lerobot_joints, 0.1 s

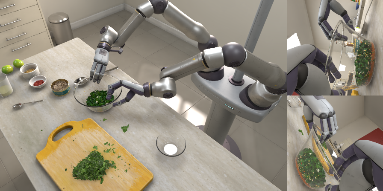R joints 29 34 90 -103 -49 28, 662 -377 78, 60 17 -78, 45 74 50, 23, tips 17 32 137, 24 73 137, 6 71 138, -13 70 134. L joints -37 61 80 -1 -32 -59, 688 -214 77, 85 -18 -50, -12 85 -51, 24, tips 16 -32 137, 24 -72 138, 6 -72 137, -14 -71 134. Camera 1040 409 831, -45 -53 -72, -76 65 0
{"right_j1.pos": 28.8, "right_j2.pos": 34.3, "right_j3.pos": 89.5, "right_j4.pos": -102.6, "right_j5.pos": -49.3, "right_j6.pos": 28.1, "right_grip.pos": 22, "right_thumb_x.pos": 16.8, "right_thumb_y.pos": 32.3, "right_thumb_z.pos": 136.9, "right_index_x.pos": 24.4, "right_index_y.pos": 72.7, "right_index_z.pos": 137.5, "right_middle_x.pos": 5.5, "right_middle_y.pos": 70.5, "right_middle_z.pos": 137.8, "right_ring_x.pos": -13.5, "right_ring_y.pos": 69.8, "right_ring_z.pos": 134.1, "left_j1.pos": -37.0, "left_j2.pos": 60.7, "left_j3.pos": 79.8, "left_j4.pos": -1.4, "left_j5.pos": -32.3, "left_j6.pos": -59.4, "left_grip.pos": 22, "left_thumb_x.pos": 16.5, "left_thumb_y.pos": -31.9, "left_thumb_z.pos": 136.8, "left_index_x.pos": 24.3, "left_index_y.pos": -71.5, "left_index_z.pos": 137.6, "left_middle_x.pos": 5.5, "left_middle_y.pos": -72.5, "left_middle_z.pos": 137.5, "left_ring_x.pos": -13.6, "left_ring_y.pos": -70.9, "left_ring_z.pos": 133.9}

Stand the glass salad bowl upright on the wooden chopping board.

{"right_j1.pos": 28.8, "right_j2.pos": 34.3, "right_j3.pos": 89.5, "right_j4.pos": -102.6, "right_j5.pos": -49.3, "right_j6.pos": 28.1, "right_grip.pos": 15, "right_thumb_x.pos": 16.8, "right_thumb_y.pos": 36.2, "right_thumb_z.pos": 136.9, "right_index_x.pos": 24.4, "right_index_y.pos": 69.7, "right_index_z.pos": 138.0, "right_middle_x.pos": 5.5, "right_middle_y.pos": 65.6, "right_middle_z.pos": 137.7, "right_ring_x.pos": -12.5, "right_ring_y.pos": 63.9, "right_ring_z.pos": 134.1, "left_j1.pos": -37.0, "left_j2.pos": 60.6, "left_j3.pos": 79.8, "left_j4.pos": -1.4, "left_j5.pos": -32.3, "left_j6.pos": -59.4, "left_grip.pos": 16, "left_thumb_x.pos": 16.5, "left_thumb_y.pos": -35.9, "left_thumb_z.pos": 136.8, "left_index_x.pos": 24.3, "left_index_y.pos": -67.5, "left_index_z.pos": 137.6, "left_middle_x.pos": 5.5, "left_middle_y.pos": -68.5, "left_middle_z.pos": 137.5, "left_ring_x.pos": -13.6, "left_ring_y.pos": -66.0, "left_ring_z.pos": 133.9}
